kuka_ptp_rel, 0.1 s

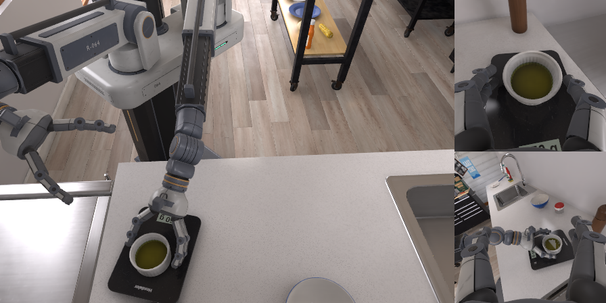R joints 70 101 55 70 -98 23, 418 -514 305, 84 39 -37, 32 -92 -24, 126, tips 0 -75 146, 12 74 147, -12 74 147. L joints -50 80 222 33 -31 49, 527 -504 54, 28 -77 -57, -94 -34 -1, 109, tips 0 64 146, 12 -62 147, -12 -62 147. Torso joints 703. Camera 847 -601 764, -43 47 -77, 74 67 0

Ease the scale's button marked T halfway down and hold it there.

L: PTP_REL {A1 0.21, A2 0.17, A3 -9.3, A4 0.12, A5 -0.25, A6 -0.17}
L: GRIP(109.4)
